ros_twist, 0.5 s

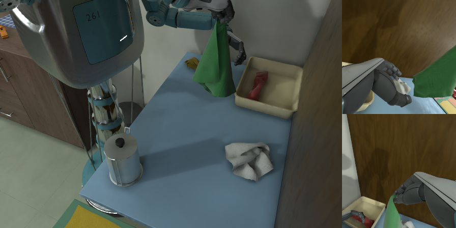R 466 121 1282, -1 67 -74, 95 24 21, 0, tips 13 45 125, 22 50 126, 4 47 125. L 405 316 1031, 19 -93 -31, -98 -19 -4, 61, tips 15 -9 124, 21 -85 126, 4 -85 125. Base. Camera 791 -495 1582, -45 55 -70, 77 63 0

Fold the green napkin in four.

right_twist: {linear: {x: 0.000, y: 0.000, z: 0.000}, angular: {x: 0.00, y: 0.00, z: 0.00}}
right_gripper: {position: 0.000}
right_thumb: {thumb_x: 0.000, thumb_y: 0.000, thumb_z: 0.000}
right_index: {index_x: 0.000, index_y: 0.000, index_z: 0.000}
right_middle: {middle_x: 0.000, middle_y: 0.000, middle_z: 0.000}
left_twist: {linear: {x: 0.000, y: 0.000, z: 0.000}, angular: {x: 0.00, y: 0.00, z: 0.00}}
left_gripper: {position: 0.062}
left_thumb: {thumb_x: 0.000, thumb_y: 0.000, thumb_z: 0.000}
left_index: {index_x: 0.000, index_y: 0.000, index_z: 0.000}
left_middle: {middle_x: 0.000, middle_y: 0.000, middle_z: 0.000}
cmd_vel: {linear: {x: 0.000, y: 0.000}, angular: {z: 0.000}}
